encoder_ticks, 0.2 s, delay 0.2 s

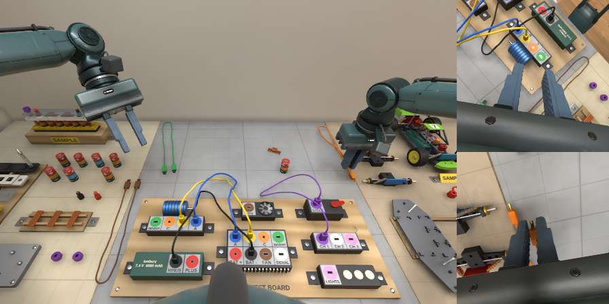R joints 100 48 -120 80 101 -68 29, 532 -326 860, 2 1 -100, 0 100 1, 10. L joints 105 38 -114 71 143 -97 66, 462 196 993, -50 -40 -76, -62 78 -1, 25. Torso joints 363. Base. Head 0 43. Camera 112 0 1297, 73 0 -68, 0 -100 0
3190,2589,683,2958,3201,1274,2374,10,3244,2481,746,2854,3679,950,2797,25,363,0,0,2048,2048,2538

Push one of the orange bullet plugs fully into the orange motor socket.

3225,2504,762,2743,3292,1215,2247,0,3245,2481,746,2854,3679,949,2797,25,363,0,0,2048,2048,2538
